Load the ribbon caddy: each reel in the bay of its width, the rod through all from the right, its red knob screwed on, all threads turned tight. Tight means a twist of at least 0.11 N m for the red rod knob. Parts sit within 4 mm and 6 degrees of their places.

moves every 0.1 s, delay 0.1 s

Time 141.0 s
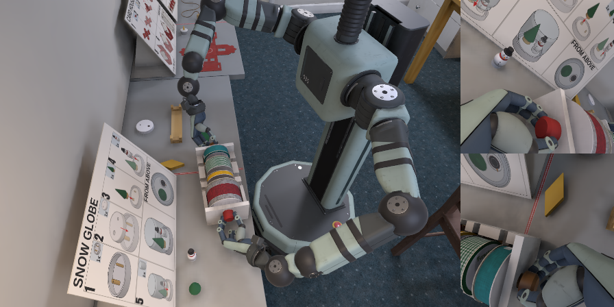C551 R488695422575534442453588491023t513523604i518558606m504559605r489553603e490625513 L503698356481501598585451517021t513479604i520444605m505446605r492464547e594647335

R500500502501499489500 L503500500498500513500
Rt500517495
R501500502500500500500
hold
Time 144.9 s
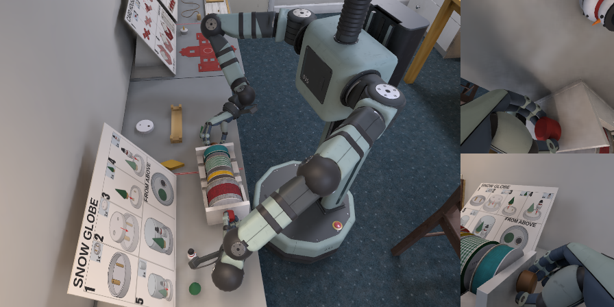C551 R490696423490566426408465482026t513520605i517558606m503558606r489557603e489645516 L504697356481500598451413491026t512481605i520443605m506443606r492466556e552640353

R502499500500500499500t500504499i500495499m500499499r500494500 L501499501500500501500t501491497i500502499m500502498r500500498
R502499499501499495500t501512497i500491498m500498498 L501499502499500505500t502483495i499506498m499505497
R502499500502499491500t501520494i500487497m500496498r500498500e501472512 L502500501498500510500t502483495i499507498m499506497r500500497
R501500502502500489500t502520494i500487496m500495498e503471508 L502500502498500512500t502481495i499509498m500508498
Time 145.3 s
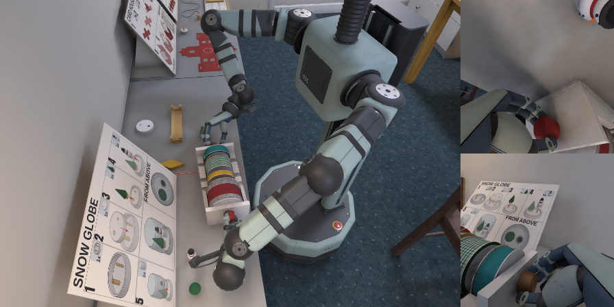C551 R490695422493567426406470481024t513520605i518557606m503557605r489551603e489642517 L504696356481500598456411492022t512478604i520443605m505444604r492466554e553639352

R500501501502500488500t502520494i499486496m500493498r500499500e502472503 L501500502498500514500i499510498m500508498r500500498
R499501501504500484500t502517495i499487496r500498500e503472498 L501500501497500518500m500507498r500500498
R498500502505500480500t502519494i499486496m501493498 L501500502496500522500r500500498
R497501502506500476500 L501500502495499526500r500500498
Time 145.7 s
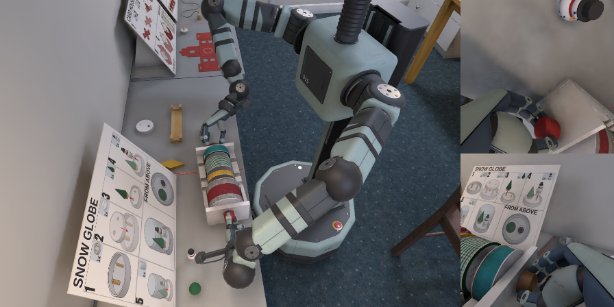C551 R490695422511570429402495480022t513521604i518556606m503556605r489549602e490627519 L504697356481499598483401496021t513479604i520444605m505446604r492466551e563634345

R497501502507500471500t501517495i499487496m501495498 L501500502494499532500
R496501501507500467500t501515496i499488497m500495499 L501500502493500536500t501480494i499508497m500505498r500500498
R496501501507500465500t501514496i499489497m500496499 L501499501493500538500
R497501501507499465500 L501499501493499539500
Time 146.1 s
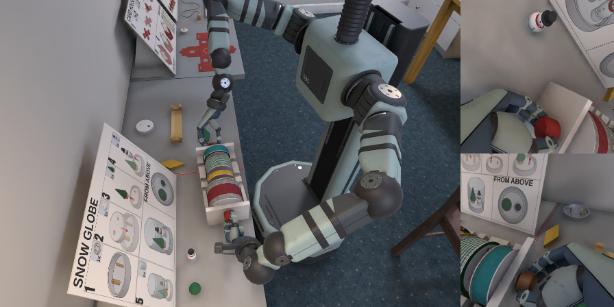C551 R489695423538566435408535482023t513521604i518556606m503556605r489549602e492622519 L504697356481500598527404505021t513478604i520444605m505446605r492466549e577636339

R498502501507499466500 L501500501493499539500m500506498r500499499
R498502501506499467500 L501500501494499537500
R498502502506500469500 L501500501494499535500
R498501502505500471500 L501500501495499532500
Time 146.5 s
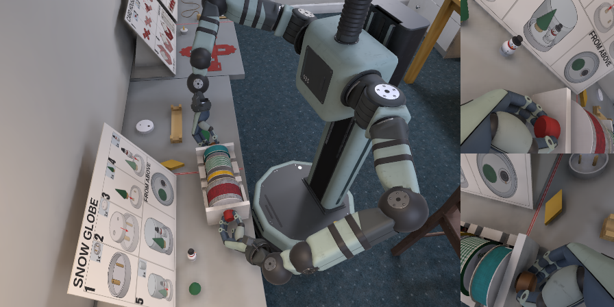C551 R488696423567545441437577488023t513521604i518556606m503556605r489549602e491623516 L504697356481500598574434514021t513478604i520443605m505445605r492465548e592643335

R499501502504499475500 L502500501495500528500t500482494i498510497r499499499
R499500502503499482500t501516496i499488497m501495499 L502500501496500521500
R500500502502500491500t501518495i499487496m501495498
R501499502t501520494i499486496m501494498 L502500501500500503500
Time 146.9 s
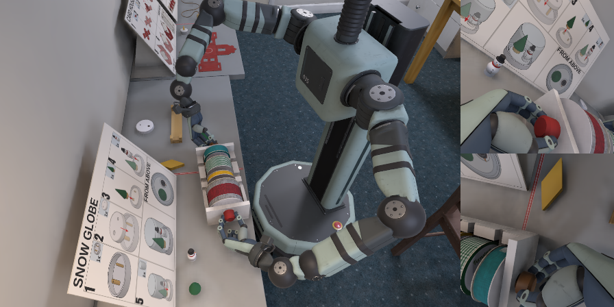C551 R488696423579525443465594493022t513521604i517556606m503556605r489549602e489628510 L504698356481501598592465518021t513477604i520443605m505445605r491464547e595651336

hold
hold
Rt500511497i500492498m500497499 Lt499490498i500506499m500504499
R501499501500500500500t500501500i500499500m500499500 Lt500499500i500501500m500501500
Rt500499500i500501500m500501500r500501500 Lt500501500i500499500m500499500
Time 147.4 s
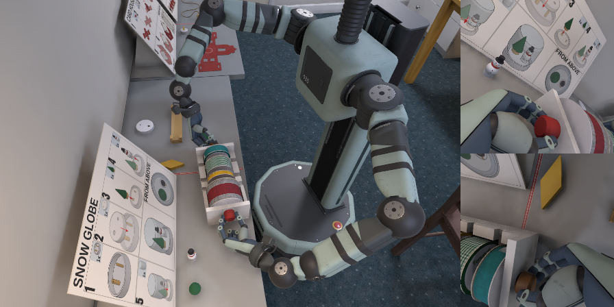C551 R488695423579525443466594494022t513521604i518557606m503556605r489549602e489628510 L504698356480500598592466518022t513478604i520442605m505445605r491464547e595652336

R501499501499500501500 L501499501501500498500
R501498501497499509500t500499500i500501500m500501500r500502500 L501498501502500490500t500500499i499499500m500499500
R502498501496499518500m500501500r500502500 L500498501503500480500t500501500m500499500
R503497502495500525500t500496500i500504500m500505500r500505500 L500497502505500473500t500504500i500496500m500496500
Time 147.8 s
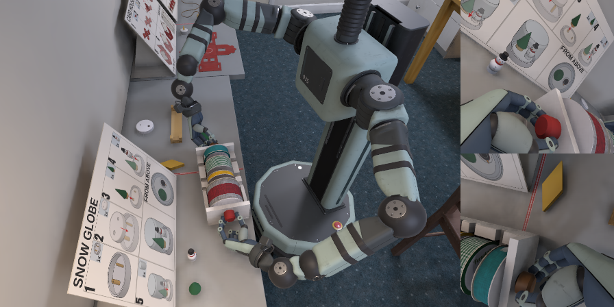C551 R488695423577530443458590491026t514519605i518559606m503557606r489550602e489627511 L504698356480500598588456518025t513480604i519441605m505443605r491464547e595651336

R504497502494500528500t500493500i500509499m500509500r500508500e504490515 L500497502506500468500t500509500i500491500m500491500r500501504
R504497501494500531500t499494500r500513500e503494514 L499497502506500465500t500507500i500493500
R504498501494500532500i500504500m500504500r500511500e503494510 L499498501506500463500i500497500r500500505
R504498501493500534500i500500499 L499498501506501462500t500501500i501501500r501501505
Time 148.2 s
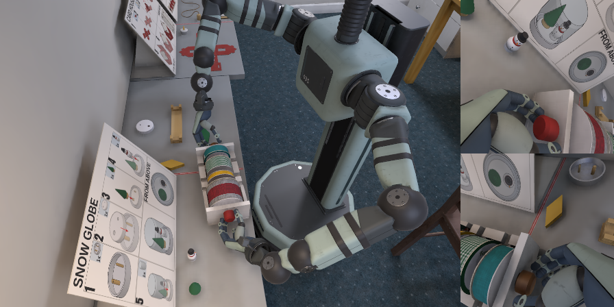C551 R489695423558555440424563484040t513513605i518567605m503566606r489562602e491623518 L504697356479499598557418511040t513487604i519433605m505435605r491465550e591642335

R504499501493501534500i500499500 L500498500506501462500
R505498501492501534500i500499500 L500498501507501462500i500501500
R505499502493500533500 L500499501507501463500r500500501
R504499502494500529500 L499499502506501468500
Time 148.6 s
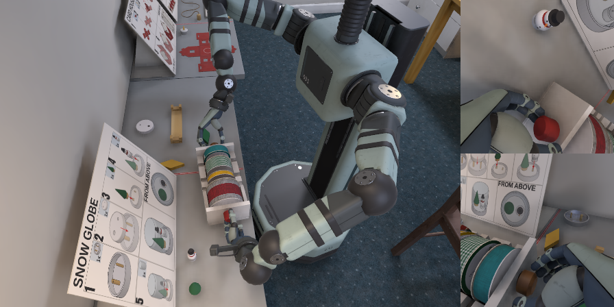C551 R490695423525569433403516480041t513512605i518566605m503566606r489566602e492622519 L504696356479499598503400500041t513487604i520434605m505434605r492466555e575635340

R504499501494500524500 L499499502505501473500
R504500501495500520500 L500500502504501478500
R503500501496501516500e497532502 L501499502503500483500
R501500501497501513500e497534500 L501499502503500486500
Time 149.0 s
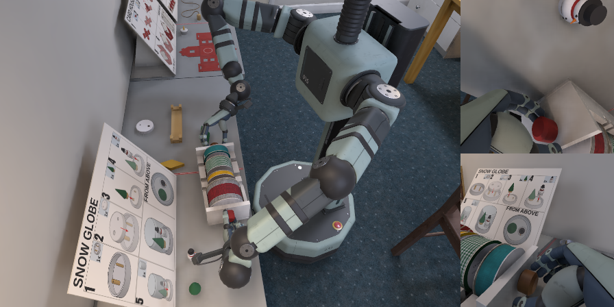C551 R490695423502569428404481479041t513512605i518566605m503566606r489566602e490631520 L503696356480500598465406493041t513487604i520434605m505434605r492466555e558636349

R501500501497500512500e498535494 L501499501503500487500
R500499501498500509500 L501500501502501490500
R499500501498501505500
hold
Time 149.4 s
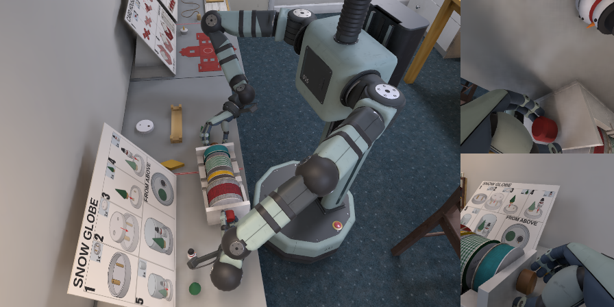C551 R490695423491567426408467481041t513512605i518566605m503566606r489566602e489643518 L503696356480500598450414490041t513487604i520434605m505434605r492466555e551641354

hold
hold
R502499499t500504500i500496500m500496500r500496500 L504499501t500496500i500504500m500504500
R502499498t500507500i500493500m500492500r500493500 L505500500499500501500t500493500i500507500m500507500
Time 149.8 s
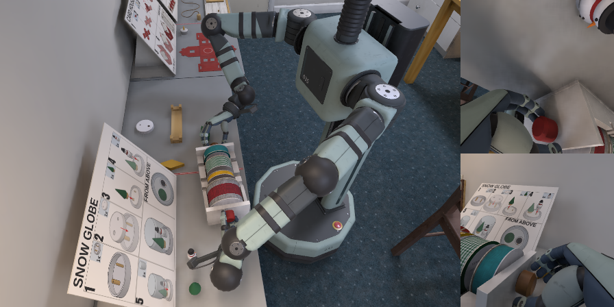C551 R490695423490566426408466481041t513513605i518565605m503566606r489566602e489645517 L503696356480500598450414489040t513487604i520435605m505434605r492466555e551641354

Rt500510500i500490500m500490500r500490500 L504500499t500490500i500510500m500510500
Rt500511500i500492500m500494500r500492500 L503499500500500501500t500489500i500508500m500510500
Rt500502500i500494500m500494500r500494500 Lt500494500i500506500m500505500
R502500501501500500500t501506498i500496499m500497499r500495500 L501499502499500501500t500500499i500502500m500501500
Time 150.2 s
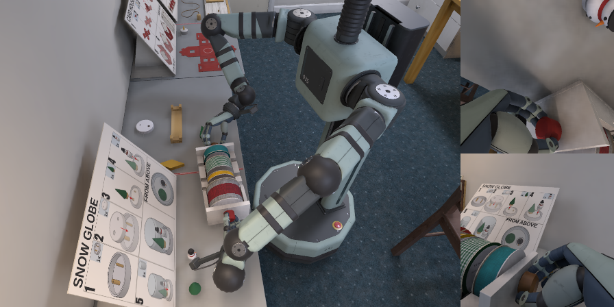C551 R490695422490566425408466482026t513520605i518558606m503558606r489555602e489645516 L504697356480500598451413490024t513480605i520443606m505444606r492466555e552640353

R502500500501499496500t501514495i500492497m500495497 L501499502499500505500t500492498i499505498m500504498r500500499
R502500500502499491500t502521493i499489496m500494497e500474512 L501499501498500510500t501484495i499508497m500507496r500500497
R501499501502500489500e502471508 L501499501498500512500t502480494i499510497m500508496
R500499501503500488500i500488497m501493498r500499500e502471503 L502499501497500514500i499510497r500500498
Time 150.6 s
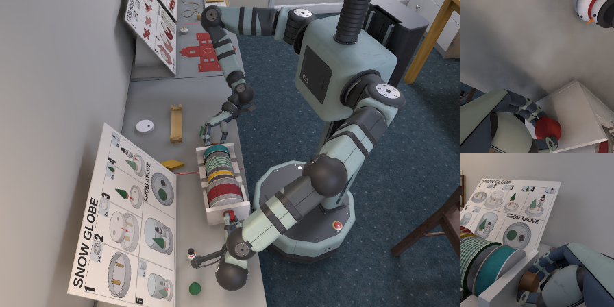C551 R490695422497568427406474480023t513521604i517557605m503557605r489551602e489640519 L504697356480500598460409492021t513479604i520444605m505446605r492466553e554638351

R498501502504500484500e503471498 L502500501496500518500t501481494i498511497m499508497r500500498
R497501502505500480500 L502500502496500522500r500500498
R497500501506500476500 L501500501495500526500r500500498
R496500502507500471500 L501500501494500532500
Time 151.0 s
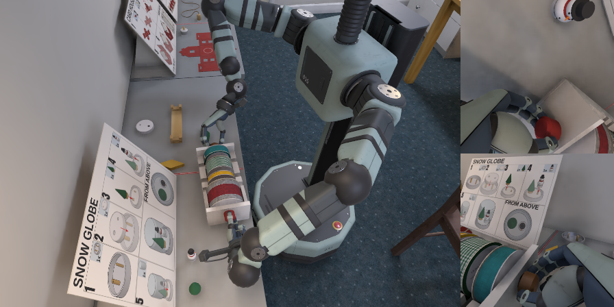C551 R490695422515570430402500479023t513522604i518556605m504557606r489551602e490628519 L504697356480500598488401497021t513479604i519444605m505447604r492466551e564634345

R496501502508501467500t500516496i499490497 L501499502493499536500m500507498r500500498
R496501502508500465500t500513497i499492498m500494498 L501499502493499538500
R497501501507500465500t500515496i499491497 L501499501493500539500
R496501502507500466500t501515496i499492498 L501500501493500538500r500499499
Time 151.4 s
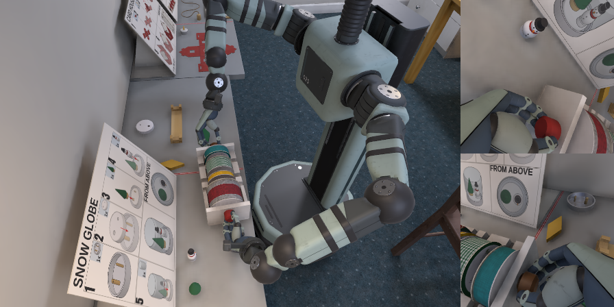C551 R489695422547562438414548482023t513521604i518556605m504557606r489551602e492622519 L504697356480500598541409508021t513478604i519444605m505446605r492466549e583637337

R497502502506499467500t501517496i499491498m500493498 L501500501493499537500
R498502502506499469500t502519494i499490497 L502499501494499535500
R498502502506500472500t502519494i499489497m500492497 L502500501495500532500
R498501502505500475500 L502500501495500528500r500499499
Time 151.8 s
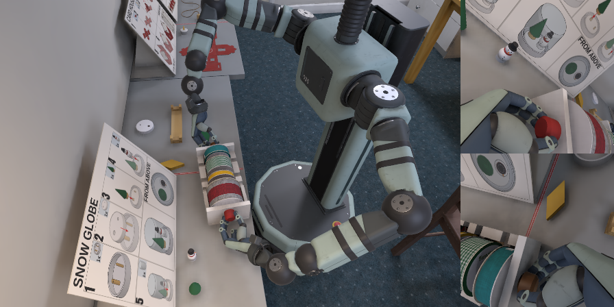C551 R488695422572539443446584489023t513522604i518556605m503557606r489551602e490625514 L504697356480500598581444517021t513478604i519444605m505446605r492465548e595646335

R499501502503500481500 L502500501497500521500
R500500502501499491500 L502500501499500511500
hold
hold
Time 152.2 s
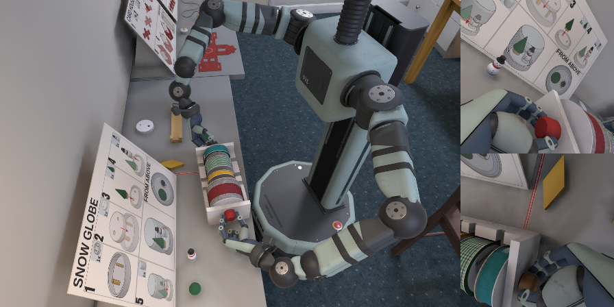C551 R488695422579524444467594493023t513522604i518557606m503558606r489551602e489629509 L504698356479500598592466519021t513478604i519444605m505446605r492464547e596652336

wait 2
R501500502500500500500t501514496i500490497m500492497 Lt500485496i499509498m500506498
Rt500505499i500496499m500497499 L502500500500501500500t500494499i500504499m500502499
Rt500499500i500501500m500501500 Lt500501500i500499500m500499500
R501499502499499502500r500501500 L501500501500500498500
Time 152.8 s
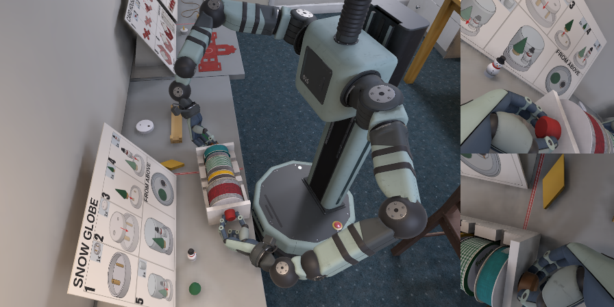C551 R488695422579524444467594494023t513522604i518557606m503558606r489551602e489629509 L504697356479500598592467519022t513479604i520444606m505446605r492464547e596652336

R501499502497499510500i500501500m500501500r500502500 L501500501502500489500
R502498502496500519500t500499500r500502500e501495515 L501499501504501479500t500501500i500499500m500499500
R503497503495500525500t500497500i500502500m500502500r500503500 L501498502505501472500t500502500i500497500m500497500e495484499
R504498503494500528500t500494500i499506500m500506500r500508500 L500498503506500469500t500506500i500494500m500491500r500501502
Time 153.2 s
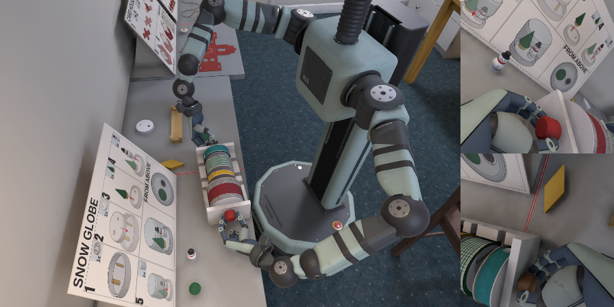C551 R488695422575533443454588491027t513521604i518559606m503560606r489552602e490627512 L504698356479500598586452518025t513481604i520442606m505444605r492464547e596648335

R504498502493500531500t500493500i500507499m500506499r500509500 L500498502506500466500t500507500i500493500m500489500r500501504
R504498502493500533500r500509500 L500498501506500463500t500504500m500493500r500502505
R504498502493500534500i500502500m500501499r500507500 L500498501507500461500r500501505
R505499502493500534500 L500499501507501461500m501500500r500501504
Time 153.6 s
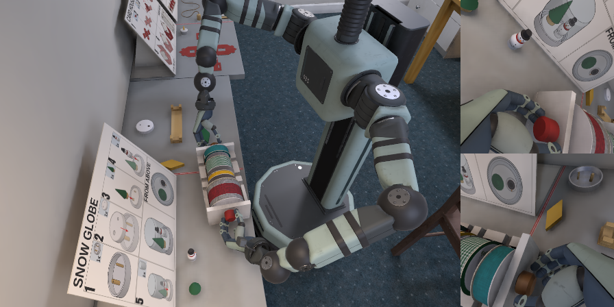C551 R489695423550560438416552482040t513514604i518566605m503566605r489563602e491623520 L504697356479500598545411509040t513487604i520435606m505434605r492466551e586639336

R505498502493500534500 L500499501507501462500r500500503
R505499502493500533500i500499500 L499499501507501463500
R504499501493500528500 L499499502506501468500
R504500501494500523500 L500499502505501474500
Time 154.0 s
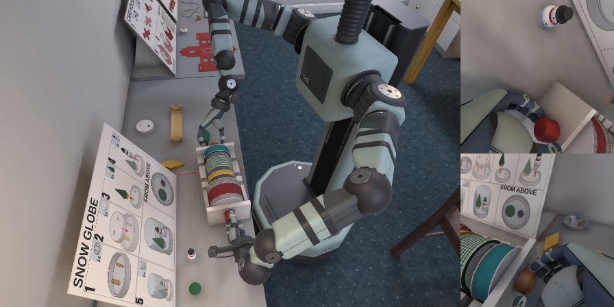C551 R490695423521570432403509479041t513513604i518566606m503566605r489566602e491625520 L504697356479500598497400499040t513487604i520434606m506434605r492466555e570634342

R504500501495501520500 L501499502504501478500
R503499501496501517500e497534504 L501499502503500482500
R502499501497500514500e499536502 L501499502503500485500
R501500501497500513500e500538494 L501499501503500487500
